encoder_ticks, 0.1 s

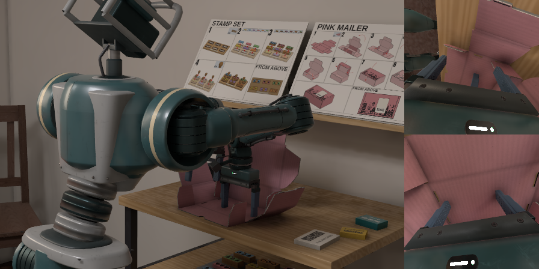R joints 93 13 -112 86 -85 69 -107, 460 -18 15, 0 0 -100, 1 100 0, 105. L joints 88 32 -92 95 96 -91 -27, 440 113 85, -16 -1 -99, 99 -1 -16, 109. Torso joints 342. Base. Camera -906 -1229 567, 69 70 -18, 71 -70 2
3109,2193,775,3031,1077,2834,830,105,3046,2407,1001,3132,3141,1016,1742,109,342,0,0,2048

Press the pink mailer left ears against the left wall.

3093,2189,766,3021,1072,2824,822,105,3047,2398,1002,3106,3147,1007,1717,110,341,0,0,2048
